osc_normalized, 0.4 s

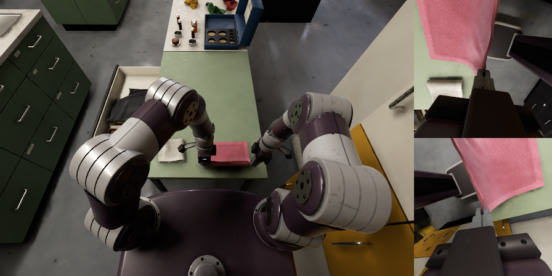R 322 -208 256, -14 20 -97, 97 -19 -18, 5. L 323 8 255, -13 -1 -99, -99 0 13, 4. Base. Head 0 60. Camera 8 -1 1019, 50 0 -87, 0 -100 0

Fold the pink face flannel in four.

[0.055, 0.003, -0.012, 0.002, 0.014, -0.028, 0.86, 0.049, 0.001, -0.012, 0.000, 0.025, 0.000, 1.00, 0.000, 0.000, 0.000, 0.000, 0.000]
